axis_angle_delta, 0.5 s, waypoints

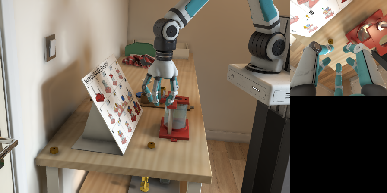R 536 111 1030, 0 0 -100, -93 37 0, 49, tips 0 -34 147, 30 -10 147, 18 26 147, -19 25 147, -30 -10 147. Base. Camera 874 1173 1433, -24 -91 -34, -97 23 5

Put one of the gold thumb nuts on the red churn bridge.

position: 3.1 3.3 -11.1; rotation: 0.01 0.00 1.00 12.7; gripper: 4.6; thumb: 0.0 0.4 0.0; index: 0.0 0.0 0.0; middle: 0.0 0.0 0.0; ring: 0.1 0.0 0.0; little: 0.0 0.0 0.0
